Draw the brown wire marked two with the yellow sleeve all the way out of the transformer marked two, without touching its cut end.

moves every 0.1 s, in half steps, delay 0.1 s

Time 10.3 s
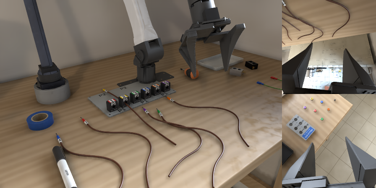C527 R400559298561576479485486402075 L542560386514583447599490512075

hold
L486494501500496504500
L462486500502488508500
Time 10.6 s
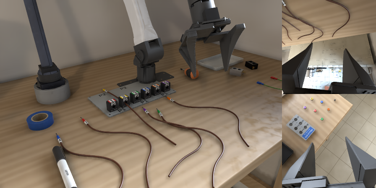C527 R400559298561576480485486402075 L542560386514583447599491512075

L434480498503480514500
L411476491503472516460
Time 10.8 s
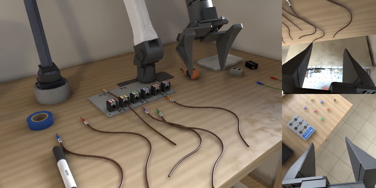C527 R400559298561576480485486402075 L539559386514584448599494516075

L397482492503468520460
L389492492503466520469
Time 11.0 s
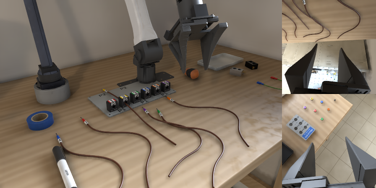C527 R400559298561576479485486402075 L528557385513586450597500526035

L388506494505466522500
L389518492505466522500
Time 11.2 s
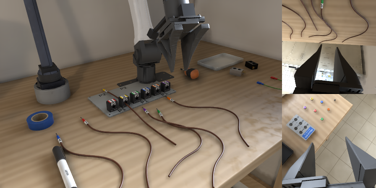C527 R400559298561576479485486402075 L518557384512587453593506535022

L399532494505466520500
L414544499505468520500
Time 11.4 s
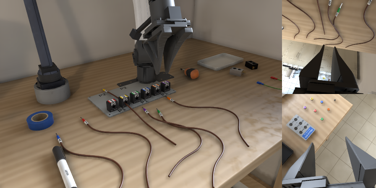C527 R400559298561576479485486402075 L510559383511588455589512544022

L432548502505474516500
L450546501505480514500
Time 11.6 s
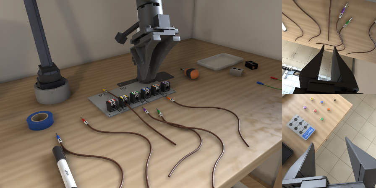C527 R400559298561576479485486402075 L504562384510589456585515550022

L468534500502486508500
hold
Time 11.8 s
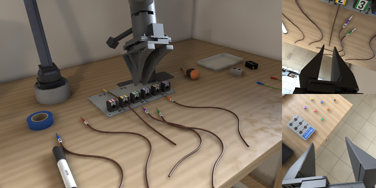C527 R400559298561576480485486402075 L500566384509590458582517555022

L494510500
hold
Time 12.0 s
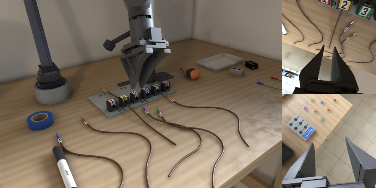C527 R400559298561576479485486402075 L499567383509590458580518557022

hold
L498514504502500500500
L493530510
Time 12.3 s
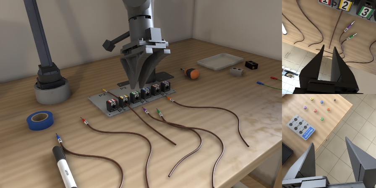C527 R400559298561576479485486402075 L499567383509590458580518557022

L487548519504500498500
L481560525504502498500
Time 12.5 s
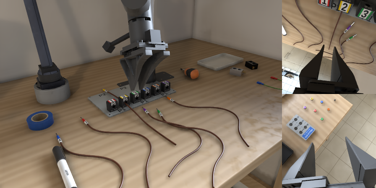C527 R400559298561576480485486402075 L498570384509591459580518557022

L483564523504502498500
L489566517
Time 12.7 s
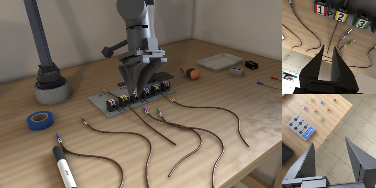C527 R400559298561576480485486402075 L497575387510591460581516557022

L492558508
L496548506
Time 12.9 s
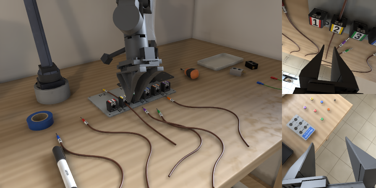C527 R400559298561576479485486402075 L496581388510591461581516557022

L496532504
L498518504
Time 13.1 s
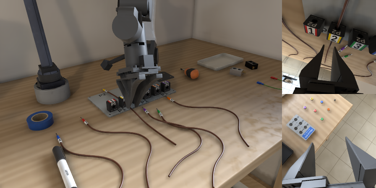C527 R400559298561576479485486402075 L495584388510591461581516557022

hold
L500506502502500500496
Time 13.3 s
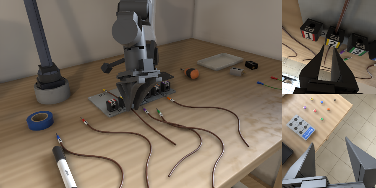C527 R400559298561576479485486402075 L495585388510591460581516556022

hold
L500504500500500500496
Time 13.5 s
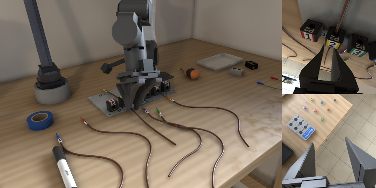C527 R400559298561576480485486402075 L495586388510592461581516557018

hold
L500502500500502500496
